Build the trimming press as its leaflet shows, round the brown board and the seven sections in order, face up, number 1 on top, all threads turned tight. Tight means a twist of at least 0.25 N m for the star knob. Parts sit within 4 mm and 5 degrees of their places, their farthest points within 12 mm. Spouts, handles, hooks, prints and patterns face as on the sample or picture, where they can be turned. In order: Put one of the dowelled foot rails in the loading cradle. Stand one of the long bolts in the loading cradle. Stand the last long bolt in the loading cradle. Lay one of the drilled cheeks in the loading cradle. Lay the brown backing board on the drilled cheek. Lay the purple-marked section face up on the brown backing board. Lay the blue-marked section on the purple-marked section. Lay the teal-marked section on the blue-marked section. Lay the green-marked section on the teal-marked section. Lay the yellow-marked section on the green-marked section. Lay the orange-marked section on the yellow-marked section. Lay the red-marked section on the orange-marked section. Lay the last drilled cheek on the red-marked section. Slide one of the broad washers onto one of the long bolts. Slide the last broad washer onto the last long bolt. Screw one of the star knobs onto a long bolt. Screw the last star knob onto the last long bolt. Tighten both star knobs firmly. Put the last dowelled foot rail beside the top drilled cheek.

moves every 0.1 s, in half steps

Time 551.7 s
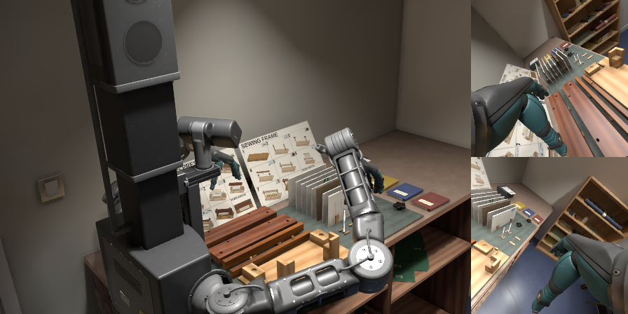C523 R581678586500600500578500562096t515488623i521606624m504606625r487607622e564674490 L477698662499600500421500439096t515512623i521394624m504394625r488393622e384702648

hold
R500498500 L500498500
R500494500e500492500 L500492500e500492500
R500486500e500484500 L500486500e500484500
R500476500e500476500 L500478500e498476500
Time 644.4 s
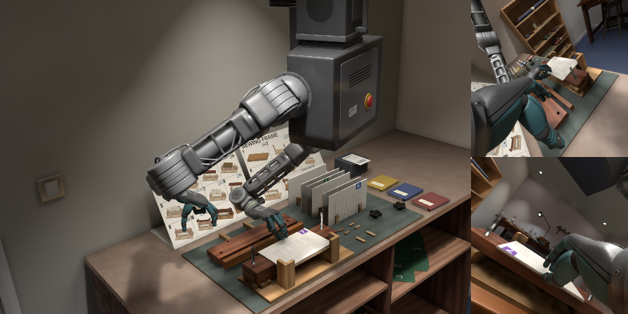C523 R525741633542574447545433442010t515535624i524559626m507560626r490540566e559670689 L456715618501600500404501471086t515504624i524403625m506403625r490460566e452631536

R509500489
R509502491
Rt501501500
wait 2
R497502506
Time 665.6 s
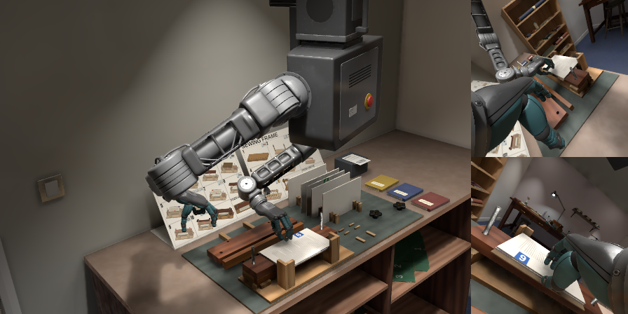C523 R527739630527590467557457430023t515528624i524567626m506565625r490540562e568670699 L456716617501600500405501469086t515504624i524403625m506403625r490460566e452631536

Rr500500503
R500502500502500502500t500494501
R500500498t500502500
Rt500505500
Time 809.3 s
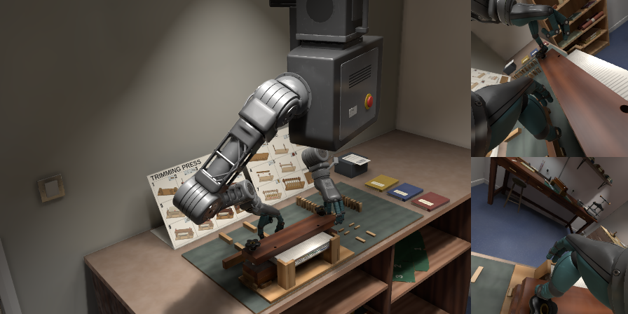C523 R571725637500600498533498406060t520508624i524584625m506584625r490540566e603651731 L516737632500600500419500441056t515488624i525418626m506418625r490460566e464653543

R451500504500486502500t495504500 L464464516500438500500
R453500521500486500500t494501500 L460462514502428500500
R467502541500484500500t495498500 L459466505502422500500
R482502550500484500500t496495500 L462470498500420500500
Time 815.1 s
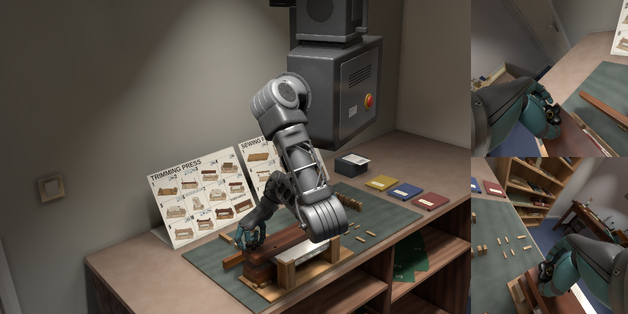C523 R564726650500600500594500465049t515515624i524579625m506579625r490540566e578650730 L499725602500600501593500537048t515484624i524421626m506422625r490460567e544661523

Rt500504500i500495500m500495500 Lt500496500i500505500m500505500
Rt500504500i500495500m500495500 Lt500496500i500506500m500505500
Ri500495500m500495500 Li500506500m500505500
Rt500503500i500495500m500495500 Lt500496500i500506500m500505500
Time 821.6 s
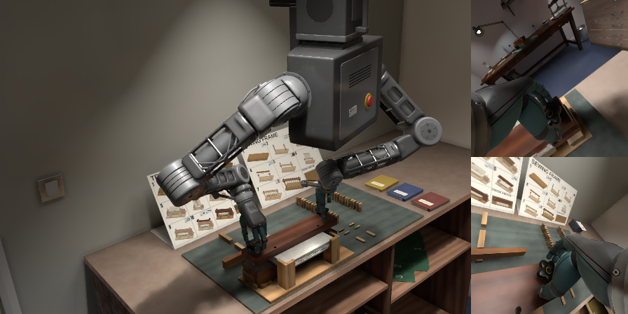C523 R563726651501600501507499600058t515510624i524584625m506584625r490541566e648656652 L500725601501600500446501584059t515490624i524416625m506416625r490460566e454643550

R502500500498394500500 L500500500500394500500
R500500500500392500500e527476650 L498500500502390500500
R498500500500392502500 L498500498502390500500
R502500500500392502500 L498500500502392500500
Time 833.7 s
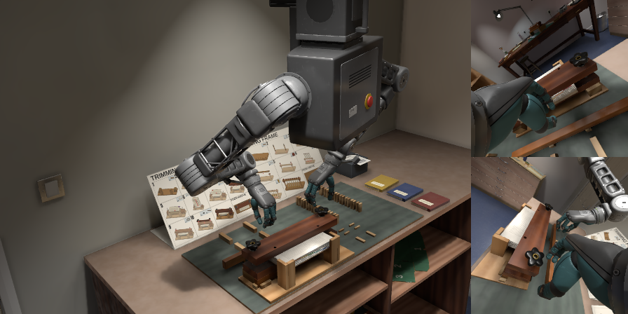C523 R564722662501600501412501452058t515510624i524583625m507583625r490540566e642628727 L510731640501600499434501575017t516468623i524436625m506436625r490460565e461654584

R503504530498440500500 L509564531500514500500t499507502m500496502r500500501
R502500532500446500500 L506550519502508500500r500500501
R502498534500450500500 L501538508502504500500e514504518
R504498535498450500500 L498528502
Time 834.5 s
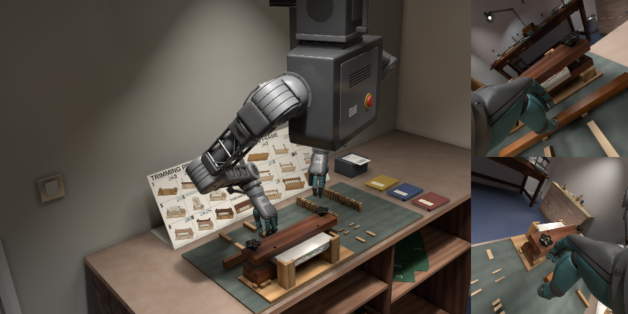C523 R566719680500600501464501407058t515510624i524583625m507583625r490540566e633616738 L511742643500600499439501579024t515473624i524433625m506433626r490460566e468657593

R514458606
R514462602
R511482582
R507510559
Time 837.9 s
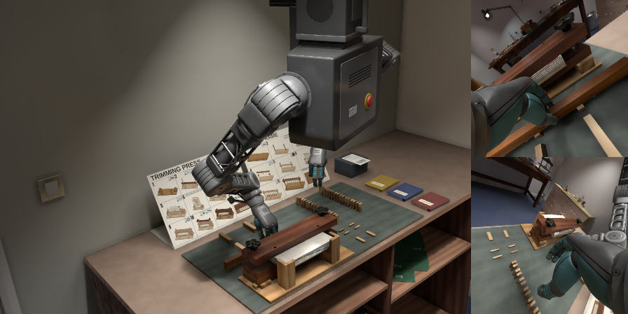C523 R569722703500600500466500406058t515510624i524583625m507583625r490540566e635610738 L511752644501600500439500579012t515465626i522438627m504438626r490460566e472660594

L500454498
L502418498
L505392493
L514372487e452464478
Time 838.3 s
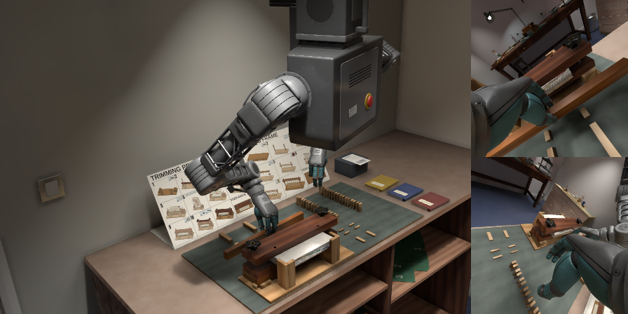C523 R570722703500600500466500406058t515510624i524583625m507583625r490540566e635610738 L512737643501600500439500579012t515465626i522438627m504438627r490460566e466656591

L523370476e456464479
L536382464498502498500
L548402453
L559432442500502500500
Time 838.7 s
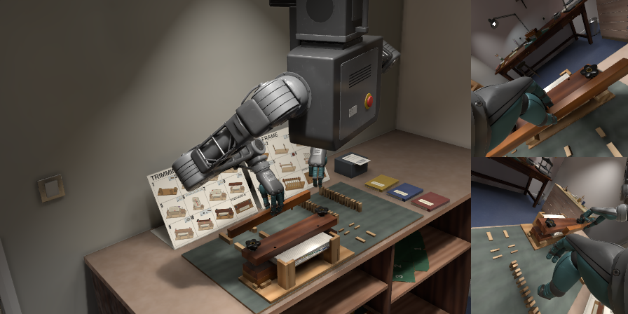C523 R569722703500600500466500406058t515510624i524583625m507583625r490540566e635610738 L518713636501600500440501580012t515465626i522438627m504438627r490460566e458651586

L566462435500502500500
L573498428
L572522430498502498500
L559538442
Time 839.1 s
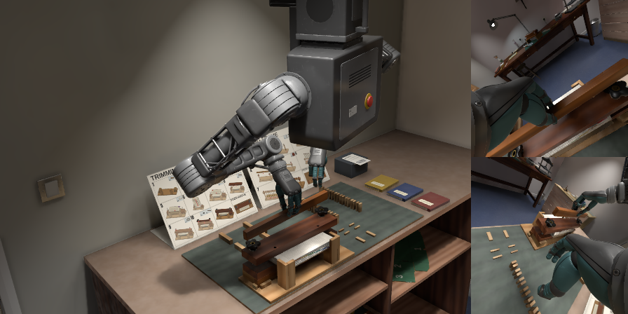C523 R569722703500600500466500406058t515510624i524583625m507583625r490540566e635610738 L530710624501600501441500580012t515465626i522438627m504438627r490460566e460654580

L536540464
L516528482
hold
hold
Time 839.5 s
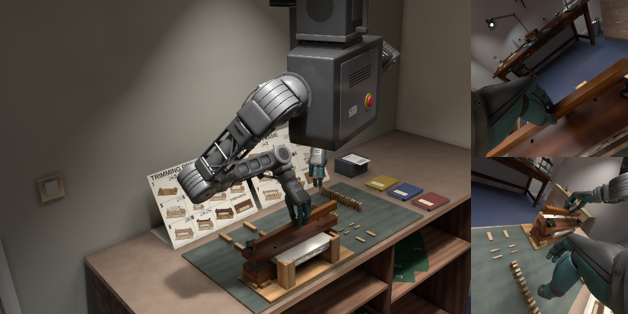C523 R569722703500600500466500406058t515510624i524583625m507583625r490540566e635610738 L538716617502600500441501581012t515465626i522438627m504438627r490460566e463657578

hold
L500506502500502504500
L500510504499504508500
L502514504
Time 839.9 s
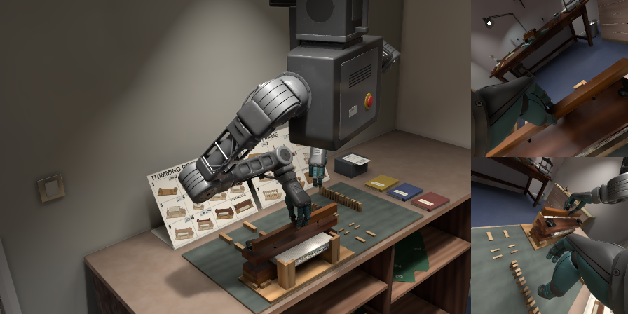C523 R569722703500600500466500406058t515510624i524583625m507583625r490540566e635610738 L537717617499600500442500581012t515465626i522438627m504438627r490460566e463657580

L500514502
L500512498
L500506498
hold
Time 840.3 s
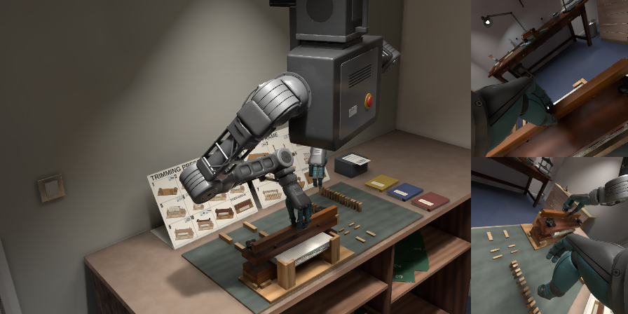C523 R569722703500600500466500406058t515510624i524583625m507583625r490540566e635610738 L537720617499600500442499582012t515465626i522438627m504438627r490460566e464658580

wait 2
L500500500
L500502500
L500504500
L500504500
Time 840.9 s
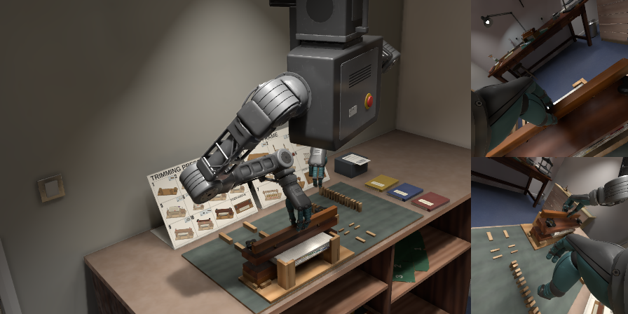C523 R569722703500600500466500406058t515510624i524583625m507583625r490540566e635610738 L537720617499600500442499582012t515465626i522438627m504438627r490460566e464658580

L500506500
L500506500
L500508500
L500510500
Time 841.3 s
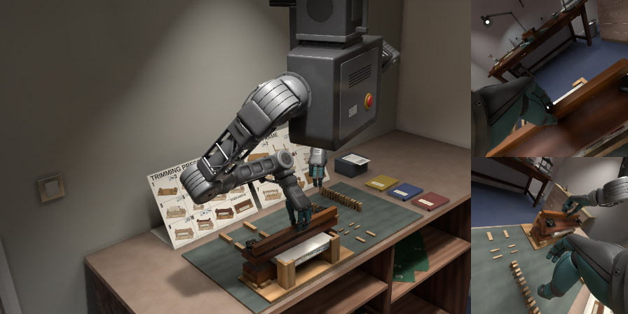C523 R569722703500600500466500406058t515510624i524583625m507583625r490540566e635610738 L537721617499600500442500582012t515465626i522438627m504438626r490460566e464658580

hold
hold
L498510500
L498514500
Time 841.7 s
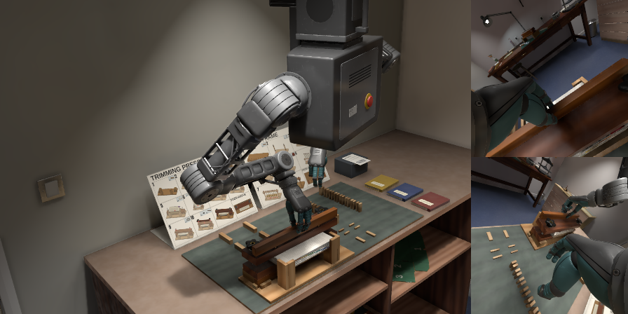C523 R569722703500600500466500406058t515510624i524583625m507583625r490540566e635610738 L537722617499600500442499582012t515465626i522437627m504438626r490460566e465658580

L500516500
L500516500
L500520500
L500518500498502502500
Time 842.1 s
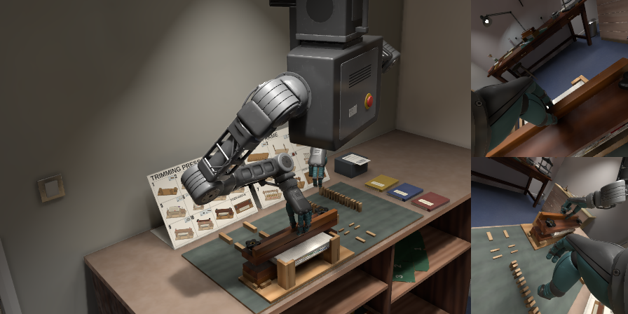C523 R569722703500600500466500406058t515510624i524583625m507583625r490540566e635610738 L538724617499600500443500582012t515465626i522438627m504438626r490460566e465659580

hold
hold
hold
L498514500t497493497i499511497m501512495
Lt499498499i500504499m500504498
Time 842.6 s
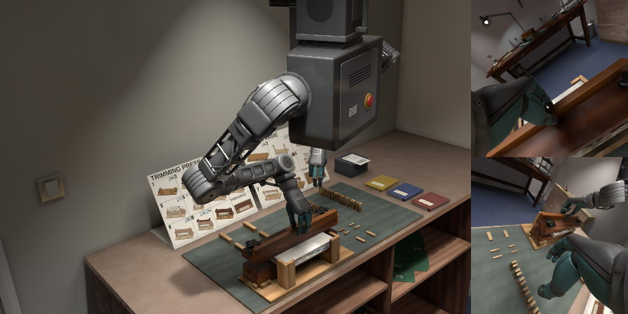C523 R569722703500600500466500406058t515510624i524583625m507583625r490540566e635610738 L538724617498600499443500582012t515465626i522438627m504438626r490460566e466659581

Lt501500500i500499500m500499500
L498504502t502500500i500495500m499495501
Lt501503500i499494500m499494501
Lt500512498i500490498m501488499
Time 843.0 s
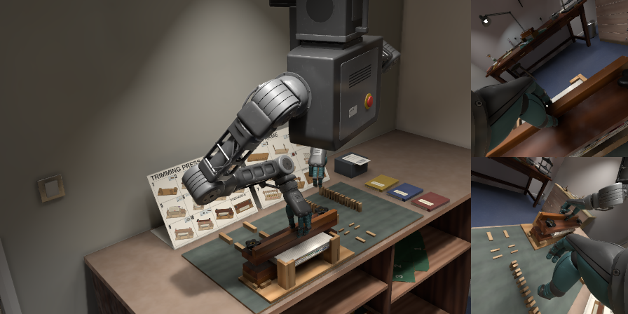C523 R569722703500600500466500406058t515510624i524583625m507583625r490540566e635610738 L537726617498600499443500582019t515469626i521434627m503435626r490460566e466659580

Lt500509498i502496499m502493499
Lt500504498i502500499m502500499
hold
Lt500498500i501502500m501503500
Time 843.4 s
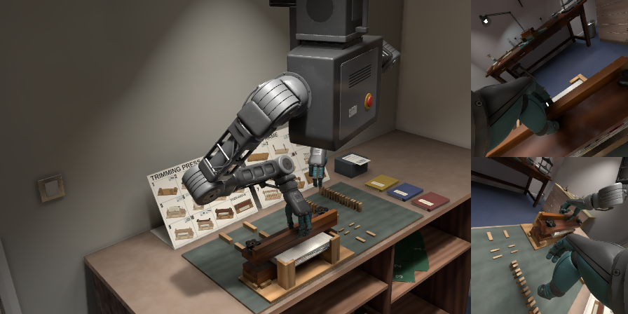C523 R569722703500600500466500406058t515510624i524583625m507583625r490540566e635610738 L537726617498600499443500582031t515476624i523430626m505429625r490460566e466659580

hold
hold
hold
L500476502
L497452506
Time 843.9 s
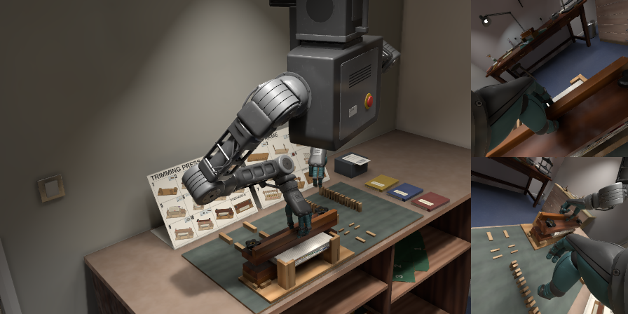C523 R570722703500600500466500406058t515510624i524583625m507583625r490540566e635610738 L537725617498600499443500582028t515475624i524432626m506431625r490460566e466659581

L488434517
L481430526
L481436528
L485450522
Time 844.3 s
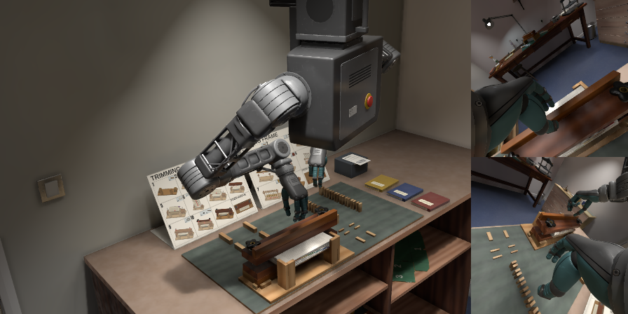C523 R569722703500600500466500406058t515510624i524583625m507583625r490540566e635610738 L534711622498600499443500582028t515475624i524432626m506431625r490460566e462655583

L490472513
L495488507
hold
hold
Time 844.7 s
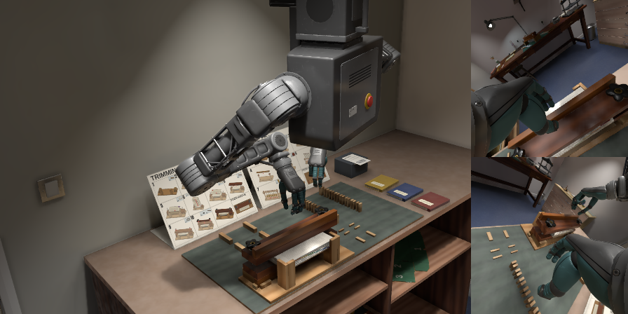C523 R569722703500600500466500406058t515510624i524583625m507583625r490540566e635610738 L533707623498600499443500582028t515475624i524432626m506431625r490460566e461654584

hold
hold
hold
hold
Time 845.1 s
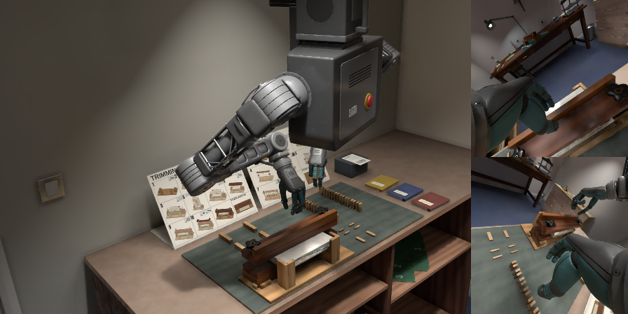C523 R569722703500600500466500406058t515510624i524583625m507583625r490540566e635610738 L533707623498600499443500582028t515475624i524432626m506431625r490460566e461654584

hold
hold
hold
hold
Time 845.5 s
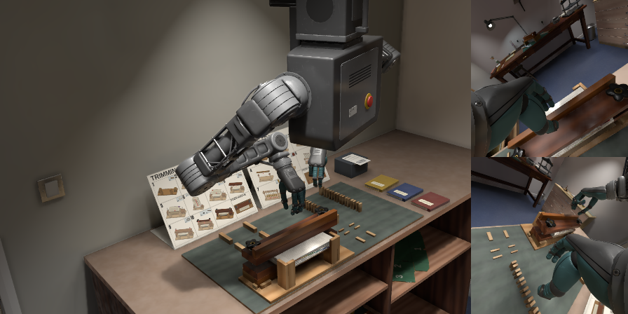C523 R569722703500600500466500406058t515510624i524583625m507583625r490540566e635610738 L533707623498600499443500582028t515475624i524432626m506431625r490460566e461654584

done
